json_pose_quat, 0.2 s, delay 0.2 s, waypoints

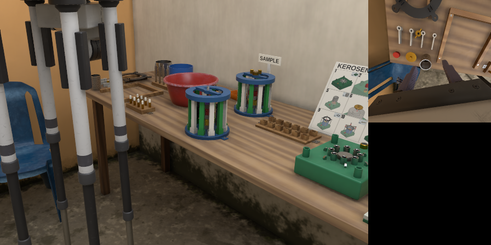R 750 221 216, -1 -2 -100, -22 -98 2, 62. Base. Camera -1099 -748 558, 90 24 -35, 26 -97 0
{"arm": {"position": [0.750, 0.221, 0.216], "rotation": [0.008, 0.994, -0.110, -0.004], "gripper": 0.062}, "base": [0.000, 0.000, 0.000]}

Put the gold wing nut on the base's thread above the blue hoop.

{"arm": {"position": [0.824, 0.231, 0.150], "rotation": [0.005, 0.977, 0.212, -0.008]}, "base": [0.000, 0.000, -0.001]}
